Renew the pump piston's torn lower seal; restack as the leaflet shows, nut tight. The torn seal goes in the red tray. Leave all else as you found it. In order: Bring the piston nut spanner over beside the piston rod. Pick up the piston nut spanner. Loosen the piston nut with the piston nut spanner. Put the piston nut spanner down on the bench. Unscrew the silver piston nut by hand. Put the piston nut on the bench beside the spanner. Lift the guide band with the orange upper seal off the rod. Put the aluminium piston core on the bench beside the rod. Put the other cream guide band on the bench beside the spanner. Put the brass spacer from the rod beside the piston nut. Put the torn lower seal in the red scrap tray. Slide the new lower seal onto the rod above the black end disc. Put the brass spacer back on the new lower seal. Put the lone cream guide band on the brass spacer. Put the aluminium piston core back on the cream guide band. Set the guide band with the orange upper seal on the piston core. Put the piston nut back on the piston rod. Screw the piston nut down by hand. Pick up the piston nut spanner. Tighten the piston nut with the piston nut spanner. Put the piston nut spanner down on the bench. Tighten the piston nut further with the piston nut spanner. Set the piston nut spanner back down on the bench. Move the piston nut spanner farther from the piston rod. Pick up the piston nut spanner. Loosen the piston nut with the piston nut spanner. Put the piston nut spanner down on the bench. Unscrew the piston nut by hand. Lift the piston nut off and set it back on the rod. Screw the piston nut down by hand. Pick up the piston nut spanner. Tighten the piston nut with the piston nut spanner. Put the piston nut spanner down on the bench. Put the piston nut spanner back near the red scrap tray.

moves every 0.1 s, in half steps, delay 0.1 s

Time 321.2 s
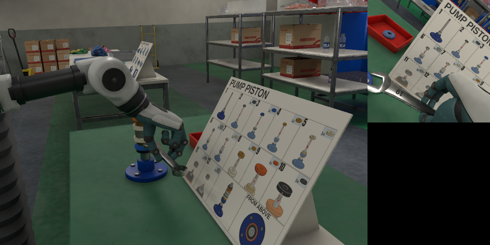C517 R487568427501600506593497536014t515532624i524561625m506561625r490543556l478541551e385526399

R476406522503520501500
R469432536503520501500
R469458542503518501500
R476480537
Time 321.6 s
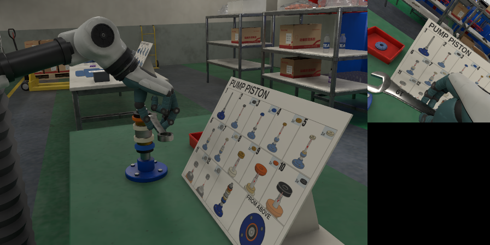C517 R483552431502600508597496525014t515532624i524561626m506561625r490543556l478541551e385519390

R486492525
R494498513
hold
hold
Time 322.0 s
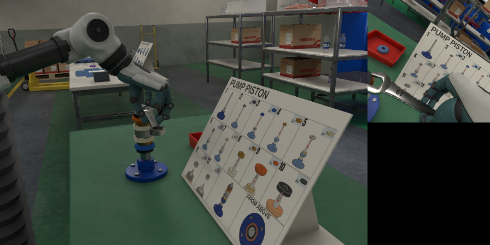C517 R480551435501600508598497522014t515532624i524561626m506561625r490543556l478541551e384522393

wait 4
R501496502
hold
hold
hold
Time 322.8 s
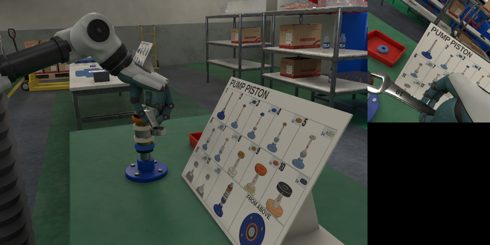C517 R480551435501600508598497522014t515532624i524561626m506561625r490543556l478541551e384522393

R498498505502500499500
R497496508504500499500
R494496511506500500500
R492494514506500498500
R492496518504500499500
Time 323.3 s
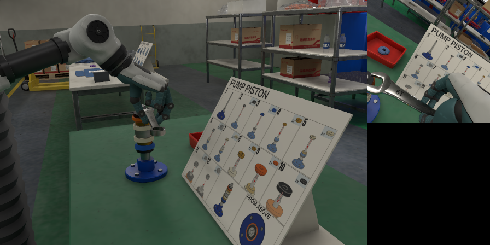C517 R480552436502599510598496522014t515532624i524561626m506561625r490543556l478541551e383522392

R491496521
R491496516t503524491i498486495
R494496513
hold
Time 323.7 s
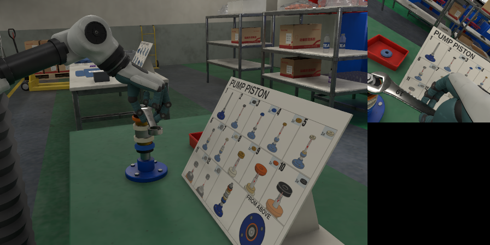C517 R478552439502599512597495522014t515532624i524561626m506561625r490543556l478541551e383523394

hold
hold
R495496509t503527489i497485494
R492496514498500501500t504529488i497484494m499487495
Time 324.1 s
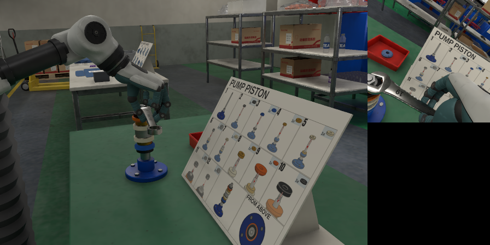C517 R478552440502599512597495522014t515532624i524561625m506561625r490543556l478541551e383524394

R488496518496502501500m499487494
R485496517494506500500t504530487i497484493
R483496511497512497500
R482496503499516496500
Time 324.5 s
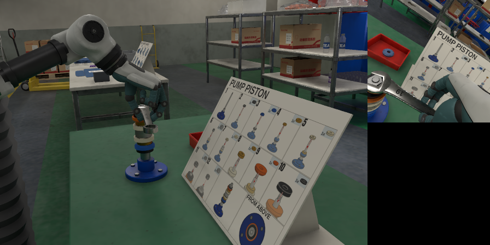C517 R476552443502600509598496519014t516532624i524561625m506561625r490543556l478541551e382528398

R481498501500516496500
R483498500500514496500
hold
R493496503t504528488i496482493m499485493
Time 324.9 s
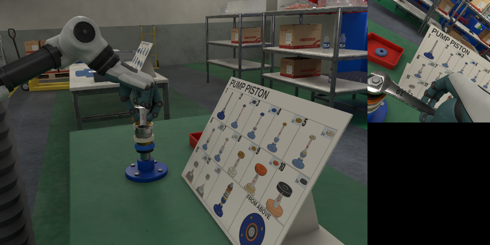C517 R474552442506599509599493509013t515533624i525562625m506562625r490543556l478541551e379530399

hold
hold
hold
R487496501501510502500
R481496501501516502500
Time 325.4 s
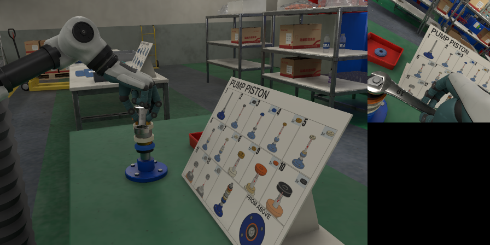C517 R473552442506599509599493509014t515533624i523562625m505562625r490543556l478541551e378531400

R484496502501514502500
R490496502
hold
hold
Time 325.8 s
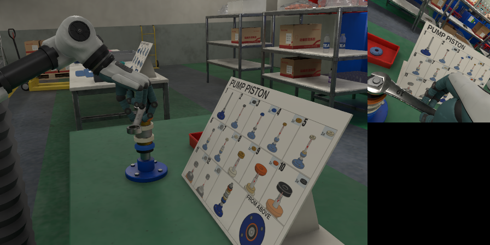C517 R471552442506599509600494501014t514533624i523562625m505562625r490543556l478541551e377532401

hold
R486498501500512500500
R474496504500524500500
R465498505500532500500
R465496505498530501500
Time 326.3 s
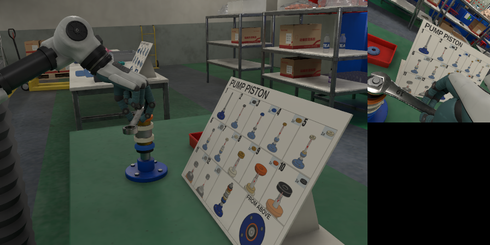C517 R469552442507599508599493492014t514533624i523562625m505562625r490543556l478541551e374536405

R476498505498520501500
R489496504501510502500
R494498502t505527489
hold
